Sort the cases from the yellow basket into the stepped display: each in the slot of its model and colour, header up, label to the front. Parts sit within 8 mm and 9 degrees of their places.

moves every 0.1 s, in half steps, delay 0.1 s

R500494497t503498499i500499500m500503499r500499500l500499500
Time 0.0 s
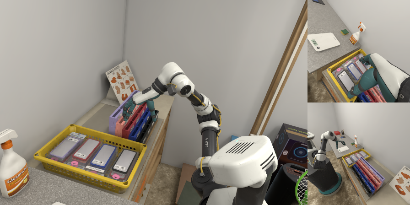C528 R502614427500600500401500487096t515488623i521606624m504606625r487607622l472604602e582617455

Rt500497499i501500500m500507499r500491501l500492504
Ri501487503r499486503l497488506
Ri502486504r496486502l497488505
Ri503486503r496486501l497488504
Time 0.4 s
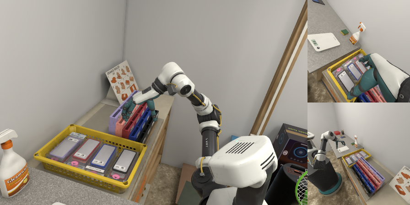C528 R502614427500600500401500487096t515486622i522599626m504613624r487596624l470596607e582617455

Ri503486502r498486500l498487503
Ri502486501r500486500l499487503
Ri500486500r502487499l499487502
Ri499486499r502487498l501488501
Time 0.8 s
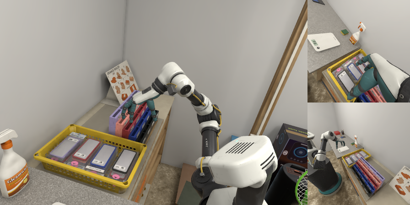C528 R502614427500600500401500487096t515485622i525581629m504613624r484579624l468579611e582617455

Ri498486499r502487497l502488500
Ri498486498r501487497l504489499
Ri498486497r501488496l504489499
Ri498487496r502488495l505489498
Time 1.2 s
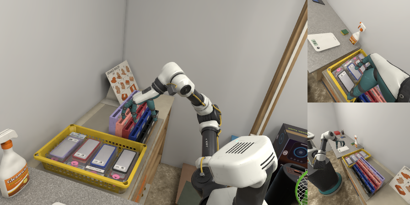C528 R502614427500600500401500487088t515485622i523563627m504613624r486563621l470565611e582617455

Ri498487495r502488495l504490497
Ri499487495r502489494l504490497
Ri499488494r501489493l504490496
R500494494i499491495r501490493l504490495
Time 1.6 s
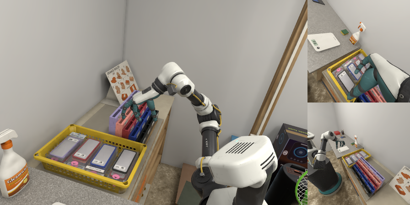C528 R502614427500600500401500487080t515485622i521547621m504613624r489548614l475552608e582617455

R499492493i499495496r501490492l504491495
R499490493i499496497r502491492l504491494
Ri500497497r502491492l504492494
R502494496i500497497r501492491l504492493
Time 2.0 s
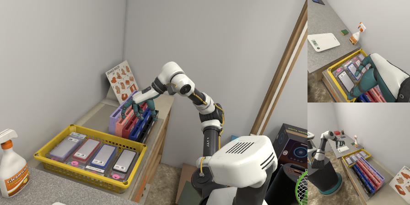C528 R502613427500600500401500487076t515485622i520539616m504613624r490536604l479540601e584614454

Ri500498497r501493491l504492493
Ri500498497r501493490l504494493
R500492497i500498497r501494490l503496494e494504505
R503480497i500498497r500495491e497494505
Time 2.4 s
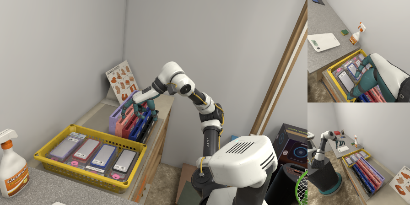C528 R502613427500600500401500487074t515485622i520536612m504613624r492527593l482530593e584614454

R504464496i499498497r500497493l503499496e500476506
R504450496501500501500i499498497r500498494l503499496e504458504
R503440497i499498497r500499495l503499496e516434497
R502436496i500499497r500500495l503500496e523420487
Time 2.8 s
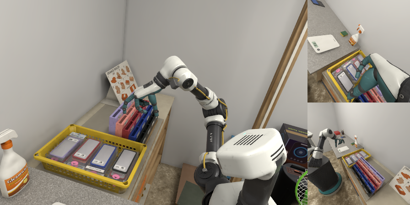C528 R503606427499600500401500487073t515485622i519533608m504613624r492523585l482528587e587607453

R499438496i500499497r500500496l503500497e518426490
R499448496i500499497r500501496l502500497e503448503
R496450498i500499496r500501496l502500496e500454506
R496450498r499501496e501450504
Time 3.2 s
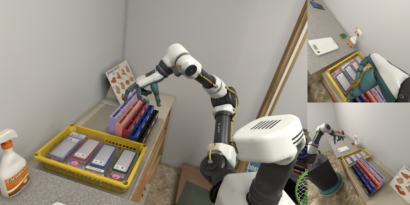C528 R503595427500600500401500487072t515485622i519532604m504613624r492524580l482527583e591591450

R496450496i500499496r499501496l503500496e503450503
R497452494i500499496r499501496l503500496e501454504
R497454494i500499496r500501496e500454503
R496456496i500499496r500502497l502501496e497460505
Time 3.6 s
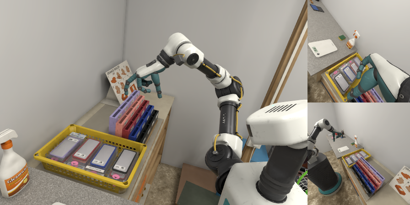C528 R503585427500600500401500487072t515485622i519530599m504613624r492525574l482527579e593579450

R495466497i500499496r499502497e486478518
R495480497i500499496r499502497l502501497e480500523
R496494496499500499500i500500496r499502497l502501496e483510517
Ri500500496r499502497
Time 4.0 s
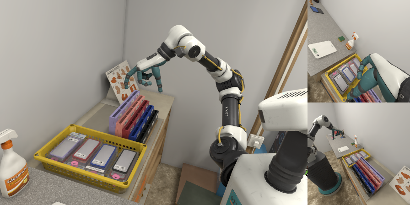C528 R502580427500600500401500487071t515485622i519529594m504613624r492527570l482527575e592572451

Ri500500496r499502497l502501496
Ri500500496r499502497l502501496
Ri500500496r500502497l502501496
Ri500500496r500503497l501501496 B500500499
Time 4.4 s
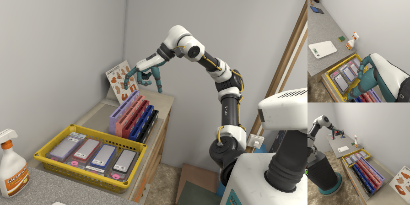C528 R502580427500600500401500487071t515485622i519529589m504613624r491530566l482528570e592572452

Ri500500496l501501496 B499502490
Ri500501496r499503498l501501496 B499505475
Ri500501496r499503498l501501496 B498509458
Ri500501496r499503498l501502497 B497512444
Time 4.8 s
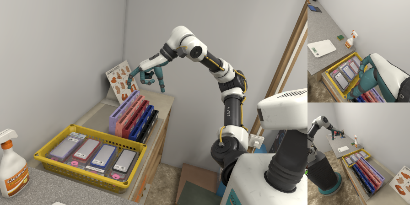C528 R506581430500600499400500491071t515485622i519530584m504613624r491533562l482529566e596572451

Ri500501496r499503498l501502497 B496515434
Ri500501496r499503498l501502497 B497516429
Ri500501496l500502497 B497516429
Ri500501497r500501499l500502497 B497515431
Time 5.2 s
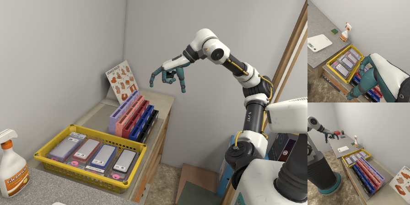C528 R529580437500600500401500510072t515485622i519531578m504613624r490537559l481531562e619572442

Ri500502497l500502497 B497513441
Ri500502497l500502497 B498510454
Ri500502497l500502497 B499506470
Ri501502497l500502497
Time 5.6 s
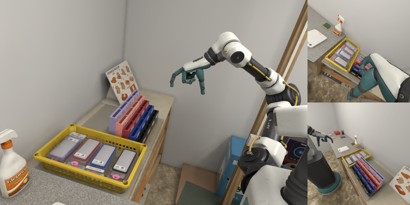C528 R547580440500600500403500526073t515485622i519533574m504613624r490538559l480534559e638573430

Ri501502497l500502497
Ri501502497l500502498
Ri500502497l500502498
Ri500502497
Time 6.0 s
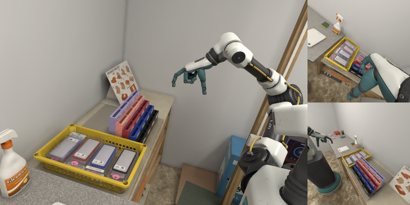C528 R548581441500600499404500527074t515485622i520536570m504613624r490538559l479536555e640573429

Ri500502497l500501499
Ri500502497
Ri500502497
Ri500502498
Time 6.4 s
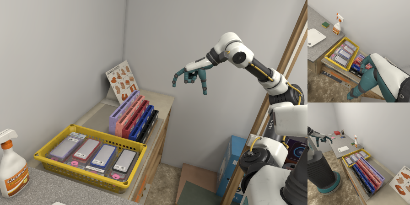C528 R548580441500600500404500527076t515485622i520539567m504613624r490538559l479538554e641572428

Ri501503498
hold
hold
R494494500
R491492505500498503500
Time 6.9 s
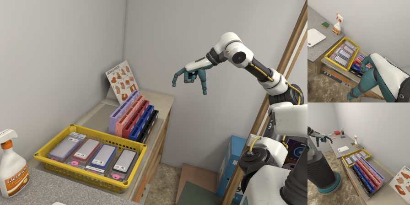C528 R548580441500600500404500527077t515485622i521542564m504613624r490538559l479538554e641572428

R488490513501498507500
R485490519501498510500
R481488527501498513500
R478484533501498513500
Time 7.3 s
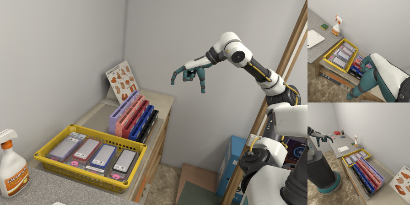C528 R547579443496600500403496526077t515485622i521542564m504613624r490538559l479538554e639575431

R474484540501496516500
R472484544502496517500
R467488551502498520500
R466490558502500520500
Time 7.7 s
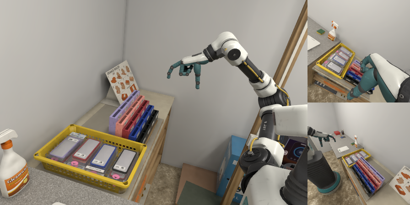C528 R542577452485599500404485523077t515485622i521542564m504613624r490538559l479538554e635581436

R462494563500500521500
R461498567500500521500
R455504570500500521500
R451512574499502520500e442558525
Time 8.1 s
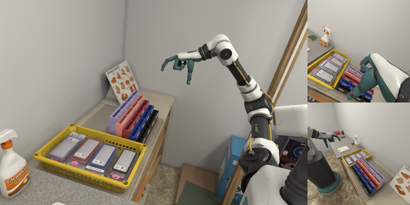C528 R535576465470596500407471523077t515485622i521542564m504613624r490538559l479538554e626594444

R446522575499504520500e435558523
R443530575499504517500e427564520
R439540573498506515500e421566514
R435548571496508514500e419562508
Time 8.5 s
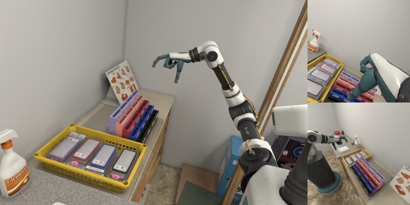C528 R524581481458591499412459525077t515485622i521542564m504613624r490538559l479538554e613606448

R430562568495508510500e413562502
R429568561495510507500e411554494
R426576553494510503500
R423584542495512497500
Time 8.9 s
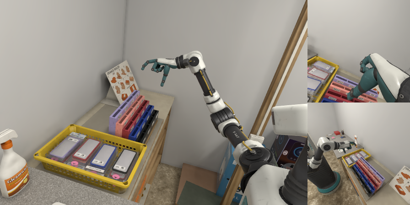C528 R510593495451587498417454531077t515485622i521542564m504613624r490538559l479538554e595618449

R418586531495512494500
R416590517495510491500
R413592502495508488500
R416588487497504484500
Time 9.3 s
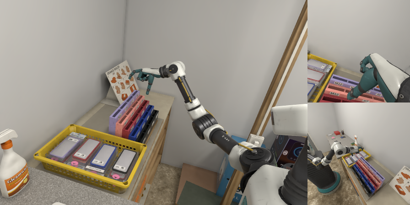C528 R493612502454589497418459539077t515485622i521542564m504613624r490538559l479538554e575627445

R414586473497502481500
R415580458498500480500
R418574447500498479500
R423566438504494478500
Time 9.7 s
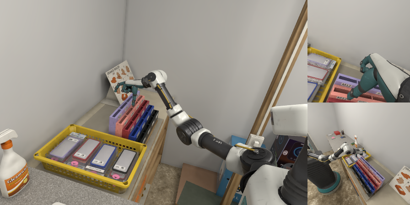C528 R476630498465593494414470542077t515485622i521542564m504613624r490538559l479538554e557630436

R429556432504492478500
R435548430505492479500
R442540432507492481500
R449534431508490482500
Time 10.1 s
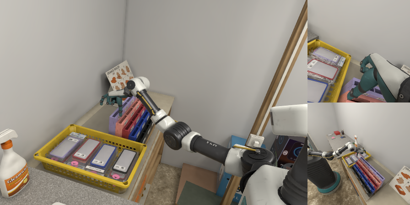C528 R461643486480598495409483537077t515485622i521542564m504613624r490538559l479538554e543629425

R456528432507490483500
R461522438506490486500
R468516446505492488500
R476510455506492489500
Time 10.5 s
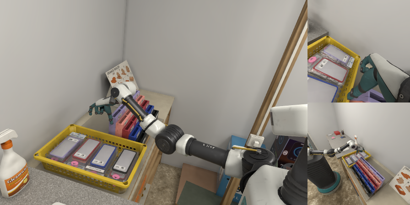C528 R451650473492600499405493530077t515485622i521542564m504613624r490538559l479538554e534627416

R484506464506494492500
R490504471503496495500
R495500480502498496500
hold
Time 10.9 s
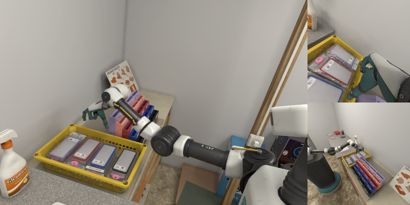C528 R447653466498600502403498525077t515485622i521542564m504613624r490538559l479538554e530626411

R502496496
hold
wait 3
R504496496
R507496496
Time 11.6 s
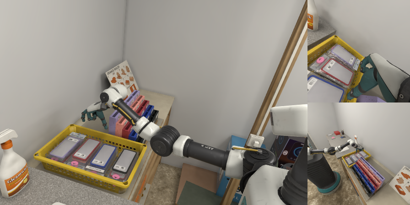C528 R447653465499600502403499525077t515485622i521542564m504613624r490538559l479538554e530625410

hold
hold
hold
Rt499515502
Rt499516503
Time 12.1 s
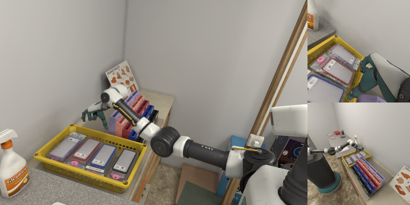C528 R447653465499600502403499525077t515485622i521542564m504613624r490538559l479538554e530627411

Rt500516502
Rt501512500
hold
hold
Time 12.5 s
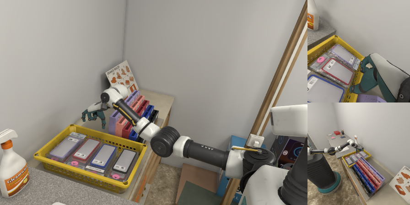C528 R447653465499600502403499525059t515503625i521542564m504613624r490538559l479538554e530626411

hold
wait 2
B503500500
B510501500
B517502500
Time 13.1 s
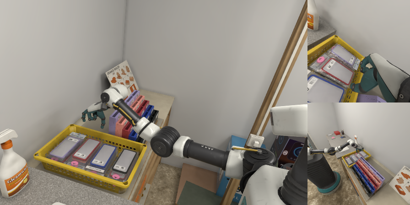C528 R447653465499600502403499525054t515508624i521542564m504613624r490538559l479538554e530626411

B518503500
B512502500
hold
hold
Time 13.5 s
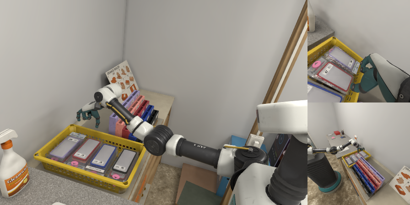C528 R439654466500600502403500525054t515508624i521542564m504613624r490538559l479538554e523626411

hold
hold
hold
hold
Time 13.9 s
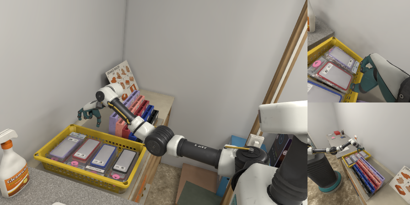C528 R442652466499600502403499525054t515508624i521542564m504613624r490538559l479538554e524627412

hold
hold
hold
hold
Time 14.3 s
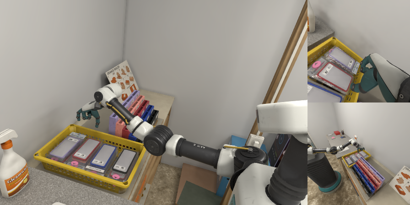C528 R440653466499600502403499525054t515508624i521542564m504613624r490538559l479538554e523626411

R497502479
R491510457500498503500
R483520432501496504500
R480528421501494504500
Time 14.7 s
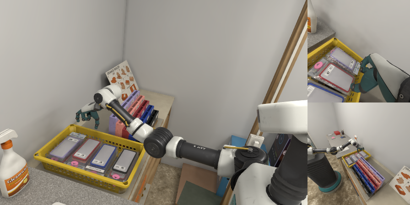C528 R440654462499600502403498525054t515508624i521542564m504613624r490538559l479538554e523630410

R477542414501494507500
R478556412501492507500
R483568427501492507500
R486572445501492507500
